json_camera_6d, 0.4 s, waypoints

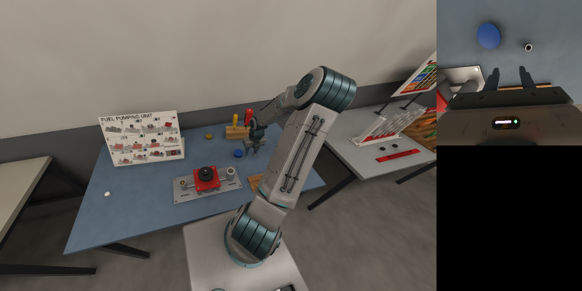R 192 41 853, 0 67 74, 97 -17 16, 44. Base. Camera 758, 0 -66 -75
{"arm": {"position": [0.192, 0.041, 0.853], "rotation": [-0.230, -0.725, 0.649, 0.973, -0.169, 0.157], "gripper": 0.044}, "base": [0.000, 0.000, 0.000]}

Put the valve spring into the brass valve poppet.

{"arm": {"position": [0.246, 0.022, 0.908], "rotation": [-0.220, -0.733, 0.643, 0.975, -0.162, 0.149], "gripper": 0.045}, "base": [0.000, 0.000, 0.000]}
